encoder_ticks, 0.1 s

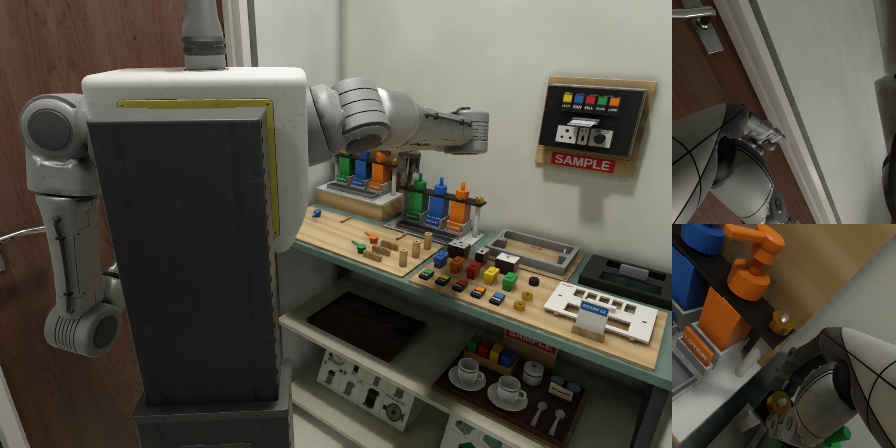R joints 54 62 -64 79 45 -58 69, 769 -480 142, 0 0 -100, 89 -46 0, 24, tips 15 31 133, 29 69 135, 9 72 135, -11 44 65. L joints -6 9 -18 136 -129 -96 -123, 204 317 441, -28 33 90, 0 -94 35, 104, tips 9 10 133, 25 -112 135, 6 -113 135, -11 -113 131. Torso joints 801. Base. Camera -701 -161 612, 92 -5 -39, -6 -100 0
2660,2749,1319,2950,2563,1384,2835,24,15,31,133,29,69,135,9,72,135,-11,44,65,1977,2145,1839,3598,582,952,651,104,9,10,133,25,-112,135,6,-113,135,-11,-113,131,801,0,0,2048

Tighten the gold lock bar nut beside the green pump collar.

2660,2784,1315,2942,2697,1532,2556,21,16,39,131,25,64,134,7,68,134,-11,44,71,1977,2146,1840,3597,584,952,651,104,9,10,133,25,-112,135,6,-113,135,-11,-113,131,801,0,0,2048
